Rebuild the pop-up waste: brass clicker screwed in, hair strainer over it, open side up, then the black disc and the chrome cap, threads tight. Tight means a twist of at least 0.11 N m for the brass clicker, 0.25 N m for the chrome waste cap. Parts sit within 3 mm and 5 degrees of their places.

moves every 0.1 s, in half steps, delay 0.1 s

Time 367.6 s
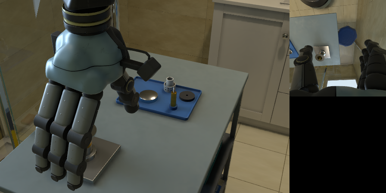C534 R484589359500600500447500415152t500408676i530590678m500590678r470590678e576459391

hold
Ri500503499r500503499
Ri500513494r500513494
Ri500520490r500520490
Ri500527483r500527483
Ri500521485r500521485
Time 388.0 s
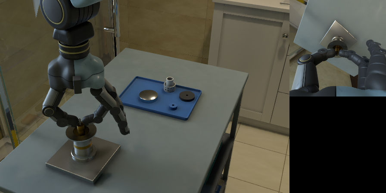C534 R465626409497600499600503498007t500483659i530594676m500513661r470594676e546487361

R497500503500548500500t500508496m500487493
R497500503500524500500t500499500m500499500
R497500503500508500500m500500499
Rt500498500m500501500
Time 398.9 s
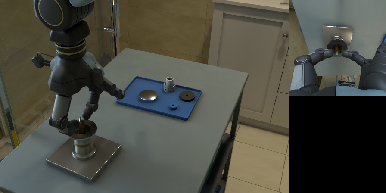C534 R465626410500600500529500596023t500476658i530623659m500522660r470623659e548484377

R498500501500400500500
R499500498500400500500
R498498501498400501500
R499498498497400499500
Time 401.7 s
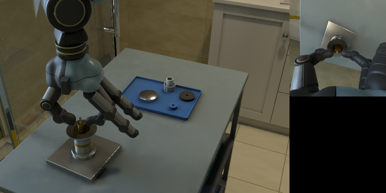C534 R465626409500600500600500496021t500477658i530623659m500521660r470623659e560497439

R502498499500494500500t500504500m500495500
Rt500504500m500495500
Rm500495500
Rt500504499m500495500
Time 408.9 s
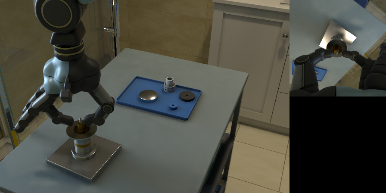C534 R464626409500600501402500481023t500476658i530624657m500522660r470624657e553483403

R500500500498400501500
R502500499498400501500
R502500499500402500500
R502502499500404500500
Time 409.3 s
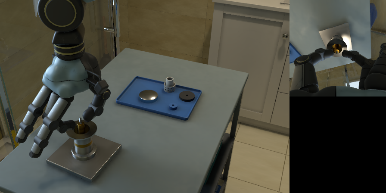C534 R464625409500600500441500419023t500476658i530624657m500522660r470624657e555484413

R502502499499404498500
R503500501499404498500
R502498499500406500500
R502500499498406501500
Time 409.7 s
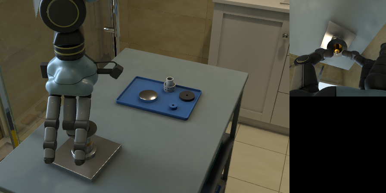C534 R465626409500600500518500402023t500476658i530624657m500522660r470624657e557488422

R502500499498404501500
R501500502500404500500
R503500501500404500500
R500500500500406500500
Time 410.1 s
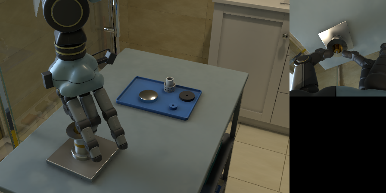C534 R465625409500600500579500438023t500476658i530624657m500522660r470624657e559492431

R501502502500408500500
R501502502500418500500
R500500500500430500500
R502500499500450500500t500504500m500497501
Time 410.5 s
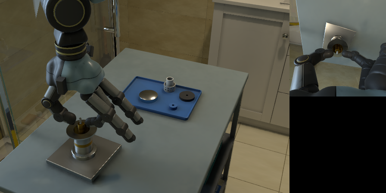C534 R465626409500600500600500492023t500476658i530624657m500522660r470624657e560497438

R500498500500472500500t500505500m500495501
R501500502500488500500t500505500m500495500
R500500500t500504500m500494500
Rt500503500m500494500
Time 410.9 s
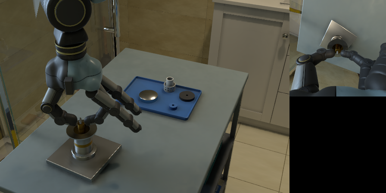C534 R465626410500600500600500500012t500481658i530624657m500516660r470624657e560498439

Rt500503500m500495500
Rt500504500m500494500
Rt500504499m500499499
R500500500500514500500t500501498m500495497
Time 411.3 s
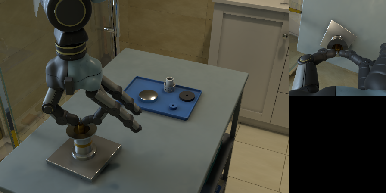C534 R465625409500600500600500500007t500483659i530624657m500513662r470624657e560497439

R500502500500546500500t500502498i500497503m500493496r500497503
R501500497500572500500t500503498i500496503r500495504
R499500498500586500500i500495504r500495505
R499500498500590500500i500496504r500496503
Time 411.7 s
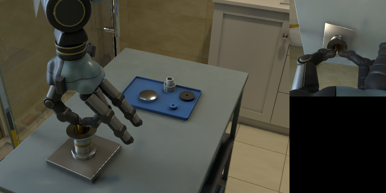C534 R465626409500600500585500447006t500483658i530620660m500513660r470620661e559494434

R499500498500592500500r500497502
R499500498500592500500i500497502e492484468
R499502498500592500500i500500499r500499501
R500502500500594500500i500501499
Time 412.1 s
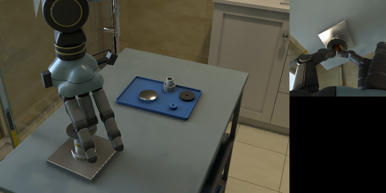C534 R465626409500600500540500408006t500483658i530617663m500512660r470618663e558490426

R499502498500596500500i500500501
R499500498500596500500
R499500498500596500500
R499500498500596500500t500504498i500499500m500496498r500499501
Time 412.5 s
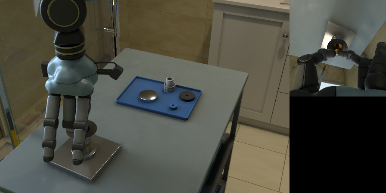C534 R465626409500600500461500408003t500483658i530617663m500509659r470617663e556486417

R499500498500596500500t500505498i500501499m500495498r500498501
R499500498500596500500t500505497i500499500r500498502
R499500498500598500500t500506497i500497502m500494497r500498501
R499500498500600500500t500507496i500496503m500493496r500498502
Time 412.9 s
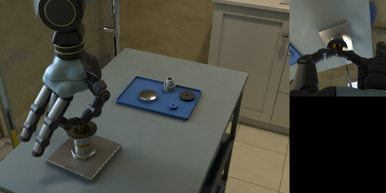C534 R465626410500600500409500458003t500483658i530615664m500509659r470615665e554483408

R497500499500600500500i500497502m500492496r500499500
R497500499501600502500t500508496i500497502r500499501
R497500499501600502500m500491495r500502499
R498500501502600499500t500509496i500498501m500490495
